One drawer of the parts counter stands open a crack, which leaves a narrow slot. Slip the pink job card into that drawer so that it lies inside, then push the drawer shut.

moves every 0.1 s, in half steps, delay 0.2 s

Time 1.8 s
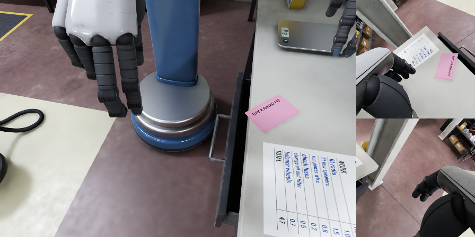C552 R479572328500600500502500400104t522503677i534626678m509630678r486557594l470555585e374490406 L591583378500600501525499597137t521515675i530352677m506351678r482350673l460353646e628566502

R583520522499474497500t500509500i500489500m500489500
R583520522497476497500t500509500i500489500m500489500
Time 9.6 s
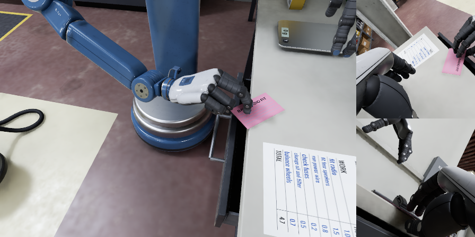C552 R537623352581547464543412481015t521549677i534584678m509586678r486557594l470555585e392581438 L590583378500600501525499597137t521515675i530352677m506351678r482350673l460353646e628566502

Rt500505500i500495500m500495500
Rt500505500i500495500m500495500
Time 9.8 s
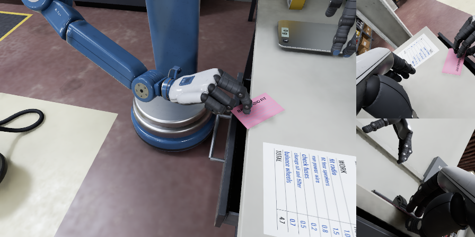C552 R537623352581547464543412481009t522552677i534581678m509583678r486557594l470555585e392582438 L590583378500600501525499597137t521515675i530352677m506351678r482350673l460353646e628566502

Rt500500499i500500499m500495500
Rt500504499i499497499m500500499
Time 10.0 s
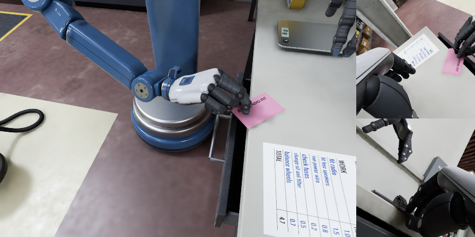C552 R537623352581547464543412481005t522554677i534579679m509580678r486557594l470555585e392582438 L590583378500600501525499597137t521515675i530352677m506351678r482350673l460353646e628566502

Rt500510497i498495498m500498498r499501498l500500498
Rt501516495i498492498m500496497r500500496l501500496
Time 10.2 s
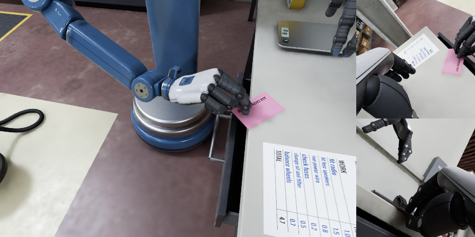C552 R537623352581547464542412481004t521553677i534579678m509579678r486557594l470555585e392582438 L590583378500600501525499597137t521515675i530352677m506351678r482350673l460353646e628566502

Rt502517494i498491497m499493497r500500496
Rt502515495i498490497r500500496l501501496
